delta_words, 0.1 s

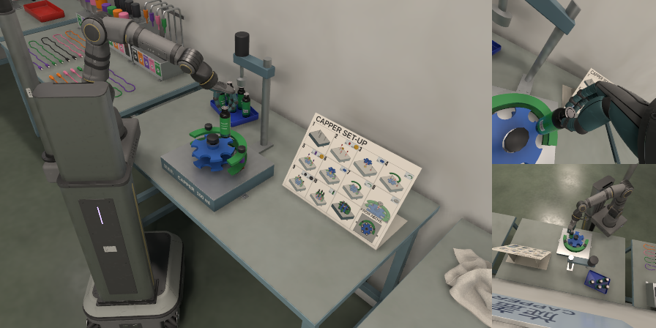R -64 773 1250, 0 100 0, 98 0 19, 17, tips 13 23 104, 21 52 106, 5 53 105. Base. Camera 1082, 1 63 77, 100 -1 0

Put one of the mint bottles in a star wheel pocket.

R right 6 down 34 near 40 tipaway 0 close 15t502514496i498492498m500495498 B500500500
